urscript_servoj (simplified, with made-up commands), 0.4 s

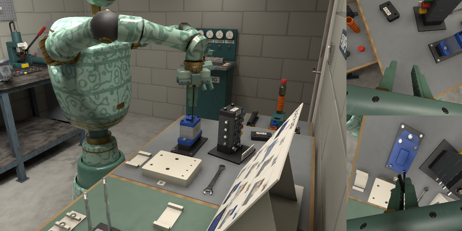R joints 116 16 -118 74 142 -90 129, 555 -108 192, -1 0 -100, 80 60 -1, 5. L joints 106 55 -106 119 -127 59 24, 516 174 175, 48 -32 -82, -54 -84 0, 30. Torso joints 351. Base. Camera 908 -1000 506, -41 84 -35, 90 43 0
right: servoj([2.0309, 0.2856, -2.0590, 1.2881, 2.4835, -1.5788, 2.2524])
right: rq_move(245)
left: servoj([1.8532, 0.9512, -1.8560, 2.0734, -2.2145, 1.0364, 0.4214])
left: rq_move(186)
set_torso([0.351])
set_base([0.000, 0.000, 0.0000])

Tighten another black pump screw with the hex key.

right: servoj([1.9823, 0.3223, -1.9392, 1.2950, 2.4347, -1.6750, 1.8556])
right: rq_move(255)
left: servoj([1.8541, 0.9508, -1.8554, 2.0727, -2.2131, 1.0369, 0.4205])
set_base([0.000, 0.000, 0.0005])
